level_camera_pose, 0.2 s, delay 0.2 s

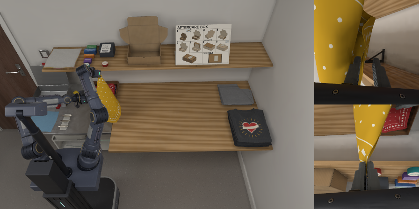R -461 1109 1256, 16 76 63, -99 13 9, 2. L -536 1337 1282, 86 29 42, -44 0 90, 21. Base. Camera 2449, -2 75 66, 100 3 0
R385777564516576563401513509002 L366834570586529542456500590021 B500500500

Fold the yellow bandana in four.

R385777564516576563401513509000 L370836572586529542456500590021
